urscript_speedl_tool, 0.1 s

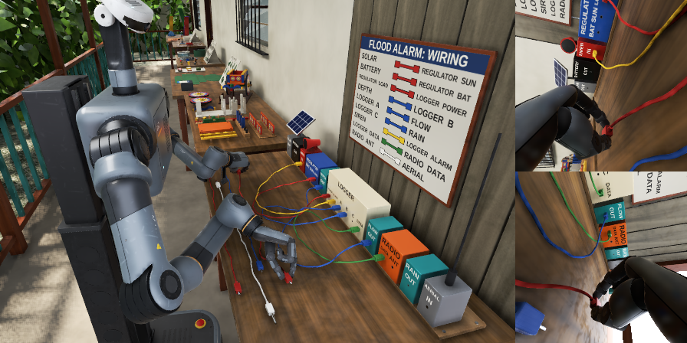R 70 635 656, 20 74 -65, 98 -19 9, 2, tips 15 33 124, 25 59 125, 6 45 65, -13 42 58. L -86 633 1261, -13 74 67, -91 19 -38, 3, tips 15 -32 123, 25 -59 125, 6 -45 65, -14 -43 58. Base. Camera 1499, 0 45 89, 100 1 0

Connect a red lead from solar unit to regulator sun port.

speedl(in_tool([0.125, 0.164, -0.074, -0.38, 0.10, -0.43]), a=5) # right
rq_move(255) # right
set_thumb([0.000, 0.000, 0.000]) # right
set_index([0.000, 0.000, 0.000]) # right
set_middle([0.000, 0.000, 0.000]) # right
set_ring([0.000, 0.000, 0.000]) # right
speedl(in_tool([0.007, -0.123, 0.024, 0.36, 0.09, 0.41]), a=5) # left
rq_move(255) # left
set_thumb([0.004, -0.017, -0.005]) # left
set_index([0.000, 0.022, -0.010]) # left
set_middle([0.000, 0.000, 0.000]) # left
set_ring([0.000, 0.000, 0.000]) # left
set_base([0.000, 0.000, 0.00])
